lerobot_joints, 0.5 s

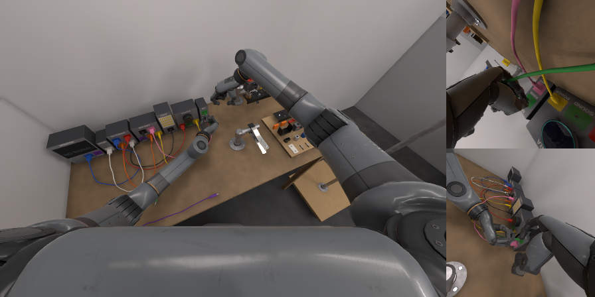R joints 62 24 -44 61 87 -70 -48, 666 -2 1000, -2 6 -100, 12 99 5, 18, tips 17 22 108, 26 70 109, 6 43 75, -13 40 66. L joints 17 18 -38 68 -93 -20 18, 673 93 900, 93 37 4, -37 88 30, 0, tips 20 -37 124, 24 -48 118, 6 -45 116, -12 -33 68. Torso joints 745. Base. Head 0 58. Camera 118 0 1485, 53 0 -85, 0 -100 0
{"right_j1.pos": 62.1, "right_j2.pos": 24.0, "right_j3.pos": -43.7, "right_j4.pos": 61.1, "right_j5.pos": 87.2, "right_j6.pos": -70.3, "right_j7.pos": -48.2, "right_grip.pos": 19, "right_thumb_x.pos": 17.1, "right_thumb_y.pos": 22.2, "right_thumb_z.pos": 107.7, "right_index_x.pos": 26.1, "right_index_y.pos": 70.0, "right_index_z.pos": 108.5, "right_middle_x.pos": 5.6, "right_middle_y.pos": 43.4, "right_middle_z.pos": 74.7, "right_ring_x.pos": -13.1, "right_ring_y.pos": 40.0, "right_ring_z.pos": 66.4, "left_j1.pos": 16.6, "left_j2.pos": 18.5, "left_j3.pos": -37.7, "left_j4.pos": 67.6, "left_j5.pos": -93.0, "left_j6.pos": -19.6, "left_j7.pos": 18.1, "left_grip.pos": 0, "left_thumb_x.pos": 19.8, "left_thumb_y.pos": -37.4, "left_thumb_z.pos": 123.7, "left_index_x.pos": 23.7, "left_index_y.pos": -48.2, "left_index_z.pos": 118.0, "left_middle_x.pos": 5.6, "left_middle_y.pos": -44.7, "left_middle_z.pos": 115.7, "left_ring_x.pos": -12.4, "left_ring_y.pos": -32.9, "left_ring_z.pos": 67.9, "t1.pos": 744.5, "forward.pos": 0.0, "left.pos": 0.0, "turn_left.pos": 0.0, "pan.pos": -0.1, "tilt.pos": 58.1}

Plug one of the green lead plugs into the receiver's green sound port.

{"right_j1.pos": 62.3, "right_j2.pos": 23.8, "right_j3.pos": -43.8, "right_j4.pos": 60.7, "right_j5.pos": 87.2, "right_j6.pos": -70.3, "right_j7.pos": -48.4, "right_grip.pos": 19, "right_thumb_x.pos": 17.0, "right_thumb_y.pos": 22.4, "right_thumb_z.pos": 107.6, "right_index_x.pos": 25.7, "right_index_y.pos": 70.6, "right_index_z.pos": 108.5, "right_middle_x.pos": 5.6, "right_middle_y.pos": 43.5, "right_middle_z.pos": 74.8, "right_ring_x.pos": -13.2, "right_ring_y.pos": 40.3, "right_ring_z.pos": 66.1, "left_j1.pos": 17.9, "left_j2.pos": 18.8, "left_j3.pos": -38.1, "left_j4.pos": 66.1, "left_j5.pos": -93.7, "left_j6.pos": -19.5, "left_j7.pos": 20.0, "left_grip.pos": 0, "left_thumb_x.pos": 20.7, "left_thumb_y.pos": -41.3, "left_thumb_z.pos": 122.6, "left_index_x.pos": 23.1, "left_index_y.pos": -43.4, "left_index_z.pos": 115.6, "left_middle_x.pos": 5.6, "left_middle_y.pos": -46.4, "left_middle_z.pos": 116.7, "left_ring_x.pos": -12.2, "left_ring_y.pos": -33.0, "left_ring_z.pos": 67.9, "t1.pos": 744.5, "forward.pos": 0.0, "left.pos": 0.0, "turn_left.pos": 0.0, "pan.pos": -0.1, "tilt.pos": 58.1}
